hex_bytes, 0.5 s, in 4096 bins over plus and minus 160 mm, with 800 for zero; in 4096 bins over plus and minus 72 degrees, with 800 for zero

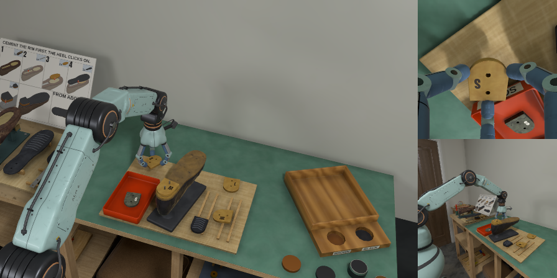R -120 1072 1182, 0 100 0, 20 0 -98, 52, tips 0 -32 146, 29 17 146, -30 18 146. Base. Camera 1141, 4 63 77, 100 -7 0

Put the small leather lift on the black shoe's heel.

827AD054B7FD805341BDE800800800800800800800800800800800800
